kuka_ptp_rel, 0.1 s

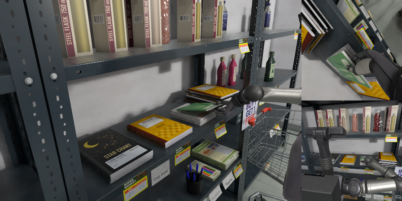R joints 145 85 47 131 59 60 55, 514 -264 87, 100 0 2, 2 0 -100, 3, tips 13 38 103, 17 54 104, 3 53 105, -10 52 102. Torso joints 593. Base. Camera 27 641 459, 68 -65 -32, -70 -71 -5

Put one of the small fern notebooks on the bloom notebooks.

GRIP(0.0)
SET_thumb({thumb_x -0.5, thumb_y -4.9, thumb_z 3.0})
SET_index({index_x 0.5, index_y 2.6, index_z 0.8})
SET_middle({middle_x 0.3, middle_y 1.1, middle_z 0.0})
SET_ring({ring_x -0.8, ring_y 1.5, ring_z 1.2})
